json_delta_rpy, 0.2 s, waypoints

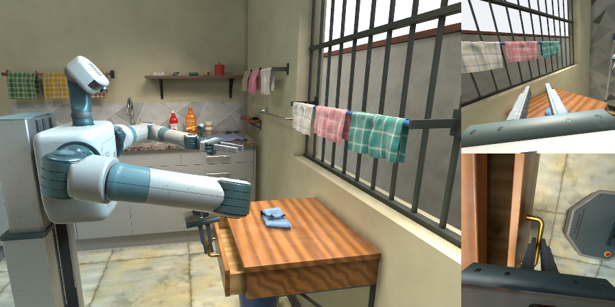R 453 33 739, 15 0 -99, -99 0 -15, 12. L 613 255 1089, 77 -64 -4, -64 -77 0, 39. Base. Camera 375 -1017 1372, 15 96 -23, 99 -16 -1

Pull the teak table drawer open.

{"right": {"position": {"x": -38.0, "y": -0.2, "z": -0.8}, "rotation": {"roll": 0.0, "pitch": 0.8, "yaw": -0.3}, "grip": 0.05}, "left": {"position": {"x": -0.5, "y": -0.2, "z": 0.3}, "rotation": {"roll": 0.1, "pitch": 0.0, "yaw": 0.0}}, "base": {"forward": 0.1, "left": 0.0, "turn_left": 0.0}}
